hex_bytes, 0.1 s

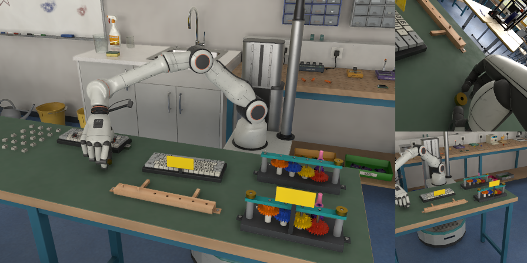R -347 665 1154, 0 100 -3, 7 -3 -100, 22, tips 24 36 154, 24 97 156, 9 62 105, -14 57 94, -30 56 85. Base. Camera 1513, 0 41 91, 100 0 0

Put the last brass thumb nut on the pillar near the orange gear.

8038017F9800800800D797FF80E80C800800800800800800800800800800800800800800800
